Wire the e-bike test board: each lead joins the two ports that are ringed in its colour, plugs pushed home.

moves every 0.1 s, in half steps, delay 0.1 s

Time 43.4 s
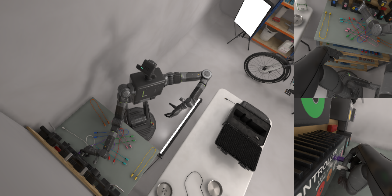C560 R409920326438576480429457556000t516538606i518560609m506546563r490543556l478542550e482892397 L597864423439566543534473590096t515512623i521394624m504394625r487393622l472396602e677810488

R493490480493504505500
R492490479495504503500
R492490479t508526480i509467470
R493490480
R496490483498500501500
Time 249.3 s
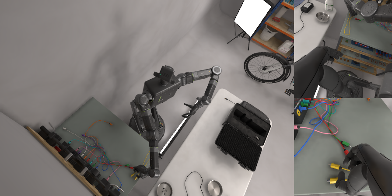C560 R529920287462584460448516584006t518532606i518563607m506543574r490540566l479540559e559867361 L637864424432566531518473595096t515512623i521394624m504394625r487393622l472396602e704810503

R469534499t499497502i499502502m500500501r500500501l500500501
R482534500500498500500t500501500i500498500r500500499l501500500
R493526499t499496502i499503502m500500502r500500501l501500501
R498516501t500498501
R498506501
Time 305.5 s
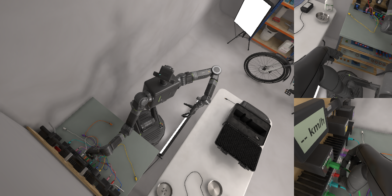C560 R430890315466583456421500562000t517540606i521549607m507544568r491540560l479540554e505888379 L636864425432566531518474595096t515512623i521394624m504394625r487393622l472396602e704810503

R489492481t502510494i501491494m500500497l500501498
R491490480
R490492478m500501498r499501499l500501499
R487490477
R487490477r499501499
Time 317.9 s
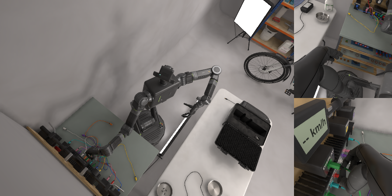C560 R429890315465583456421500562000t518538606i520551607m506544569r490540561l479540555e505887378 L636864425432566531518474595096t515512623i521394624m504394625r487393622l472396602e704810503

R489496481m500500497r500501497l500501498
R486496480m500500497l500501498
R485494478m500500497r500501498
R484494475m500501498l500501499
R483492473r500501499l500501499
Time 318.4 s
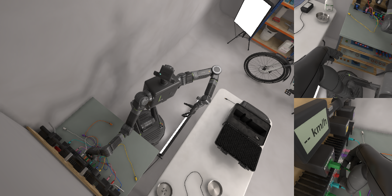C560 R429890314466583457422500562000t518539605i519551607m506544564r490542557l478541552e504886378 L637864425432566531518474595096t515512623i521394624m504394625r487393622l472396602e704810503

R483490473r500501499
R484488470
R484486470
hold
hold
R491490485t501508496i502491496r499500501l500500501
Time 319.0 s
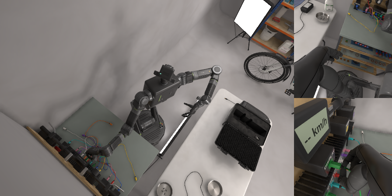C560 R429890314466583457422500562000t517539605i519552606m506545563r490543556l478542551e504886377 L637864425432566531518474595096t515512623i521394624m504394625r487393622l472396602e704810502

R496494497t500501499i500499499m500498503r500499504e495506509
R500498500t500493501i499509501m500500506r500498508l501499504
R500498500t500490502i498512501m500499507r500499506l501498505
R501496502t500490502i498513502
R503496507t500495500i499509501m500500502r500500502
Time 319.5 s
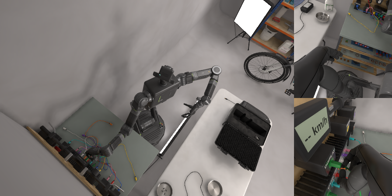C560 R429890314465582455421500561002t517534606i518559607m507544568r490541562l478541555e504888379 L636864424432566531517473595096t515512623i521394624m504394625r487393622l472396602e703810503

R506496508i500502500m500500505r500500502l500500502
R507498506i500499500
R504498505r500500502l500500502
R504498503r500499501
R504494505r500499501
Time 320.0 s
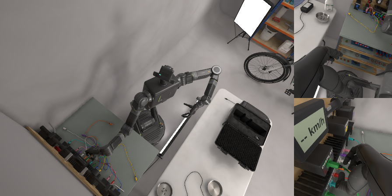C560 R430890315465583456421500561010t517529606i517565608m507543574r490541565l478540558e505888379 L636864424432566531518473595096t515512623i521394624m504394625r487393622l472396602e704810503

R509488509l501499501
R511478515
R514472516
R515468517
R514470516
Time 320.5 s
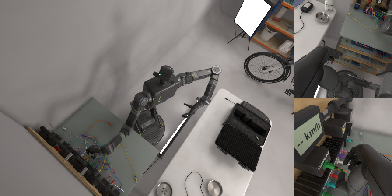C560 R432886318465583456421500561010t517529606i517565608m507543575r490540566l479539559e505889380 L636864424432566531518473595096t515512623i521394624m504394625r487393622l472396602e704810503

R510480511
hold
hold
hold
B498498496
B494493482
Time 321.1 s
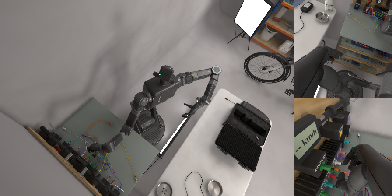C560 R434883320465583456421500561010t517529606i517565608m507543575r490540566l479539559e506889380 L636864424432566531518473595096t515512623i521394624m504394625r487393622l472396602e704810503

B487487464
B480481447
B476478438
B476477436
B478479442
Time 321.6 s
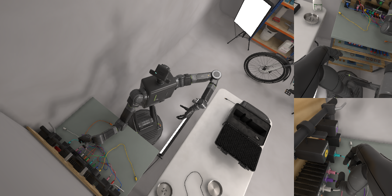C560 R407882343459583461430499572010t517529606i517565608m507543575r490540566l479539559e486889393 L622864419437566540530473591096t515512623i521394624m504394625r487393622l472396602e699810488

B483484454
B490490471
hold
hold
R505498496
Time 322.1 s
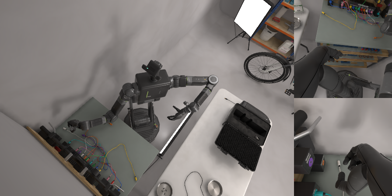C560 R382883372455583467441500581010t517529606i517565608m507543575r490540566l479539559e468889409 L605864417443566549543473586096t515512623i521394624m504394625r487393622l472396602e692811473

hold
hold
hold
hold
hold
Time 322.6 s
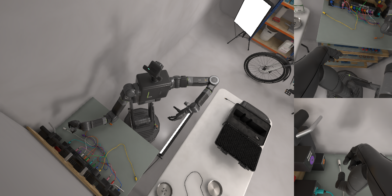C560 R383883371455583467441500581010t517529606i517565608m507543575r490540566l479539559e468889409 L606864416443566549543473586096t515512623i521394624m504394625r487393622l472396602e692810473

hold
R492512507505488496500t500501500i500498500
R479530515508476491500t500505500i501495500
R467550523511470488500i501495500
R460562527511468488500i501495500
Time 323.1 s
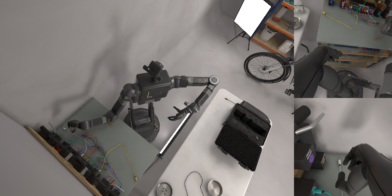C560 R381886372460585466435499576008t517530606i518563608m507543575r490540566l479539559e467890411 L606864416443566549543473586096t515512623i521394624m504394625r487393622l472396602e692810473

R455576531512466490500i500495500
R455580531512466490500t500501500i500495500
R460578527513470491500t500502500i500495500e479506550
R467572523510474494500t500503500i501495500
R478562517509480495500t500503500i501495499
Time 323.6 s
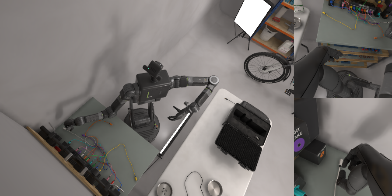C560 R370905379479592467416500554000t517535606i519555608m507543575r490540566l479539559e463892422 L606864416443566549543473586096t515512623i521394624m504394625r487393622l472396602e692810473

R484552512507484496500t500503500
R491536505t500503500
R497526503t500504500
R502512499500500500500t500504500
Rt500500499
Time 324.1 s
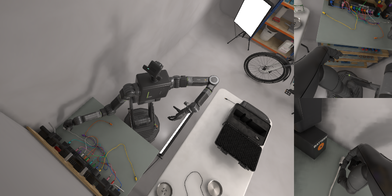C560 R366918382485594469410500544000t517539607i519551608m507543575r490540566l479539559e461892427 L606864416443566549543473586096t515512623i521394624m504394625r487393622l472396602e692810473

Rt500502498i500497498m500500498r500500498l500500499
Rm500500497r500500497l500500498
Ri500497499m500500497r500500497l500500497
R496502495m500500497r500500497
R488510489m500500497r500501498l500501498
R479520481r500501498
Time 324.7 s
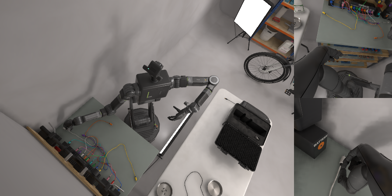C560 R366919382485594469410500544000t517539606i519551608m507543571r490540563l479539557e461892427 L606864416443566549543473586096t515512623i521394624m504394625r487393622l472396602e692810473

R473528478501498502500m500500498l500501499
R477534483
R487534488
R495528494498500501500t501502499i501499499
R499520496
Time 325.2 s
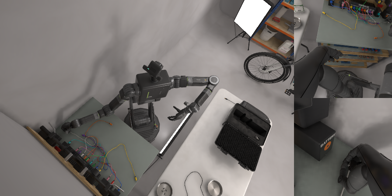C560 R360926378485594470410500543000t517539606i519551608m507544568r490541561l478540555e457889424 L606864416443566549543473586096t515512623i521394624m504394625r487393622l472396602e692810473

R507510505
R516504513500496500500
R528504523502490499500
R535504531500486497500
R540504537499482498500
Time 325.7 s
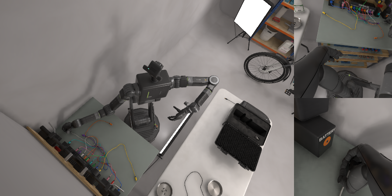C560 R362929380485594469409499540000t518539606i520551608m507543568r490541561l478540555e460891426 L606864416443566549543473586096t515512623i521394624m504394625r487393622l472396602e692810473

R540500540500480500500t500503498i500497498
R538500541500480500500t501508496i501493496m500500499r500501499l500500499e528524563
R537498540500482500500t501511494i501490494m500501498r500501498l500501498e524518561
R531498536500484500500m500500497r500500497
R525498529500490500500m500500497r500501497l500501498
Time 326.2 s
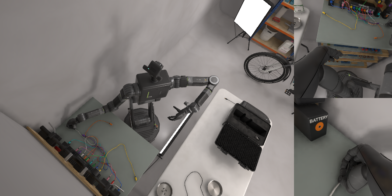C560 R372930390491594467403499525000t517540606i521550607m507544567r490542560l478541554e467898440 L606864416443566549543473586096t515512623i521394624m504394625r487393622l472396602e692810473

R514492517500494500500i501490494m500500497l500501498
R505480506t502511494m500501498r500501498
R499464508m500501498r499501498l500500499
R503452519
R509454529
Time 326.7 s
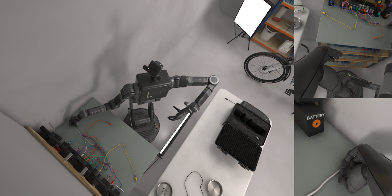C560 R375926394493594466402499520000t517540606i520550607m507545563r490543557l478542552e469899446 L606864416443566549543473586096t515512623i521394624m504394625r487393622l472396602e692810473

R512460532l501500499
R511470528t502509495i501493495m500501499r500501499l500501499
R507478520t501504498i500498498m500501497r500501498l500501498
R505488512t501501499i500500499m499500500r500500499l501500500
Rm500499503r500499502l501499502
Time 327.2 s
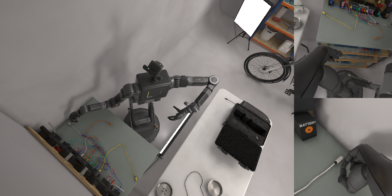C560 R377917402492594466402499520000t517540606i520550607m507546561r490544555l478543550e469899451 L606864416443566549543473586096t515512623i521394624m504394625r487393622l472396602e692810473

Ri500500499m500499505r500498504l501498503
R502498499t500501499m500499505r500499504l501498503
Rr500499503l501499502
R503494497500502500500
R509480492498518501500t500498500i500502500m500500502r500500502l500500502
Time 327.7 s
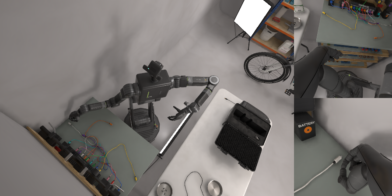C560 R377917402493594466402500520000t517540606i519552607m506544567r490542559l479540553e469899451 L606864416443566549543473586096t515512623i521394624m504394625r487393622l472396602e692810473

R517466483496536501500t500492502i499509501m500500502r500498503l500499504
R525462471494548502500t500489502i498513501m500500502r500498504
R533466461494554502500i498511501m500500502r500498504l500500503
R542474453494558502500t500495499i499506500m500500502r500500502l500500502e523502419
R548480448495562504500m500500505r500500502e525498415
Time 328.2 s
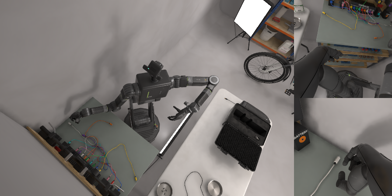C560 R381910398481592467413500549009t517530607i518564608m506544569r490539564l478539558e473900439 L606864416443566549543473586096t515512623i521394624m504394625r487393622l472396602e692810473

R549486444495564504500t500500499r500501501e528492410
R552492441495566507500i500499500r500501501l501500501e530484406
R552496441495566507500e528478407
R554502440498566507500e536468398
R551506440498566507500e547454383
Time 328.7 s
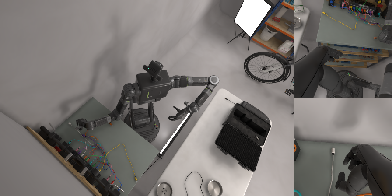C560 R393907384461590479453500588010t517529606i517565608m506544574r490540566l479539560e480898416 L606864416443566549543473586096t515512623i521394624m504394625r487393622l472396602e692810473

R551512440498564507500e553438378
R548518445499562508500e542430390
R543524452501556507500e522428409
R536530459501552507500e505430427
R527534466500544506500e485440449
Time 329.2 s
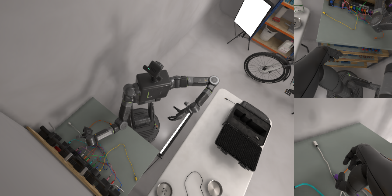C560 R405911371450586503506500600010t517529606i517565608m506544574r490540566l479539560e490883389 L606864416443566549543473586096t515512623i521394624m504394625r487393622l472396602e692810473

R519534479501530504500
R511528491501516502500
R506518498
hold
hold
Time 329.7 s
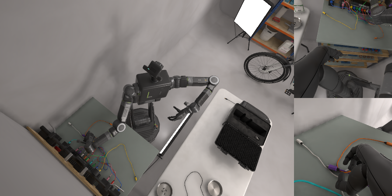C560 R409918366450585516529499596010t517529606i517565608m506544574r490540566l479539560e487874382 L606864416443566549543473586096t515512623i521394624m504394625r487393622l472396602e692810473

hold
hold
hold
R498498504
hold
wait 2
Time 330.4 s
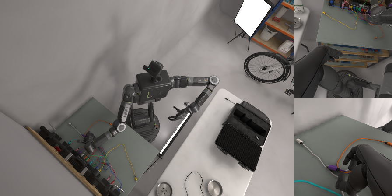C560 R409918366450585516529499596010t517529606i517565608m506544574r490540566l479539560e487874382 L606864416443566549543473586096t515512623i521394624m504394625r487393622l472396602e692810473

R491506508t500502500i500498500
R480514517t501502499i501497499
R471522525498500501500t500502500i500498500
R471528525t500502499i500497499l500500499
R477532520t501506498i501494497m500500497r500500497l500500497
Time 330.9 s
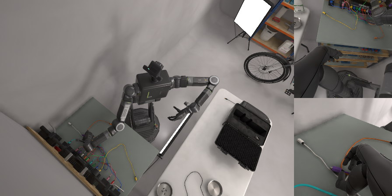C560 R405922370449585515529500596007t517531606i518563608m506544574r490540566l479539560e484875384 L606864416443566549543473586096t515512623i521394624m504394625r487393622l472396602e692810473

R486530512t501500500i500499500m500499500r500499500l500499500
R495524507t500499501i500502501m500500501r500500501
R500516503l500500502
hold
R502500499
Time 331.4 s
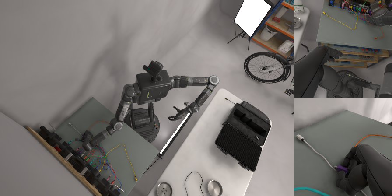C560 R402929372449585515529500596006t518532606i518562608m506544574r490540566l479539560e480876386 L606864416443566549543473586096t515512623i521394624m504394625r487393622l472396602e692810473

hold
hold
hold
Rt500502500i500498500
R501498502t500505500i500495500
hold
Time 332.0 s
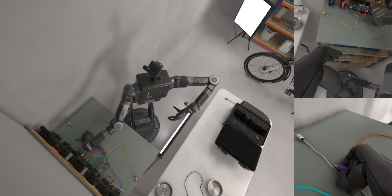C560 R402929372449585515529500596006t518532606i518562608m506544574r490540566l479539560e480876386 L606864416443566549543473586096t515512623i521394624m504394625r487393622l472396602e692810473

Rt500501500i500498500
Rt501510495i502490494m500500499r500500499l500500499
Rt503522486i505479485m500500497r500500497l500500497
Rt505530476i507472476l501500497
Rm500500497r500500497
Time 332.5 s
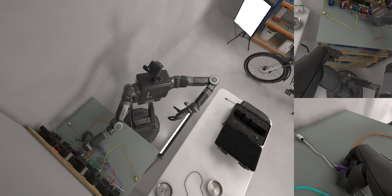C560 R402929372449585515529500596001t518535606i518559608m506544573r490540565l478539559e480876386 L606864416443566549543473586096t515512623i521394624m504394625r487393622l472396602e692810473

Rm500500497r500500497l501501498
Rt504529477m500500497l501500498
Rm500500497r500500497l500500498
Ri508470476m500500497r500500497l500500498
R500490500
